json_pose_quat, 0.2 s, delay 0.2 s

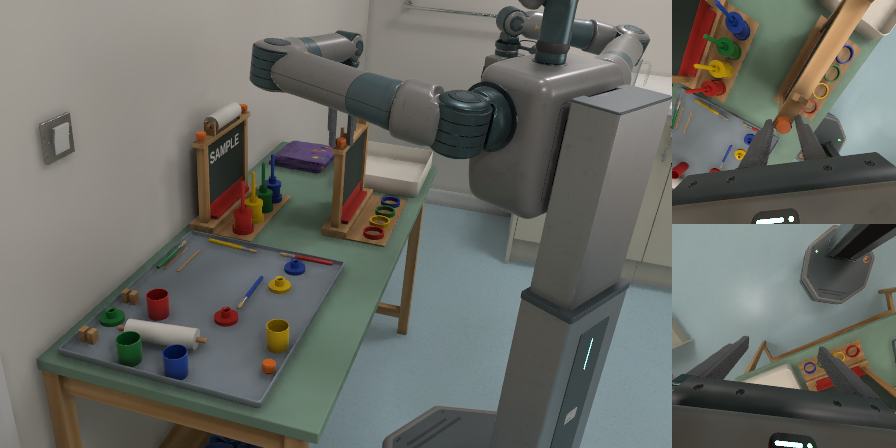R 423 -385 1110, 1 0 -100, 0 100 0, 128. L 602 55 1048, -1 0 -100, -32 -95 0, 41. Base. Camera -665 1206 1671, 66 -60 -46, -65 -76 6
{"right": {"position": [0.423, -0.385, 1.110], "rotation": [0.003, 0.000, 1.000, -0.001], "gripper": 0.128}, "left": {"position": [0.602, 0.055, 1.048], "rotation": [0.001, -0.987, 0.162, 0.006], "gripper": 0.041}, "base": [0.000, 0.000, 0.000]}

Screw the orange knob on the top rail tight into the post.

{"right": {"position": [0.423, -0.385, 1.109]}, "left": {"rotation": [-0.001, -0.935, -0.355, 0.007]}}
